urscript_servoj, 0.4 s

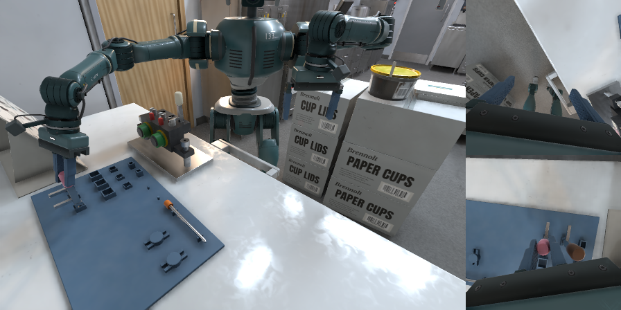R joints 92 49 -98 49 -95 69 30, 628 -507 116, 30 -16 -94, -47 -88 0, 23. L joints 108 25 -95 80 -75 95 -125, 515 110 234, 0 0 -100, 0 -100 0, 110. Torso joints 409. Base. Camera 1092 -125 498, -83 5 -56, 5 100 2
servoj([1.6074, 0.8585, -1.7069, 0.8518, -1.6508, 1.2047, 0.5152]) # right
rq_move(201) # right
servoj([1.8766, 0.4374, -1.6593, 1.3914, -1.3063, 1.6614, -2.1876]) # left
rq_move(0) # left
set_torso([0.409])
set_base([0.000, 0.000, 0.0000])

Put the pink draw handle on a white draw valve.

servoj([1.6406, 0.8701, -1.7038, 0.8774, -1.6576, 1.2394, 0.5238]) # right
rq_move(255) # right
servoj([1.8772, 0.4395, -1.6589, 1.3947, -1.3061, 1.6611, -2.1864]) # left
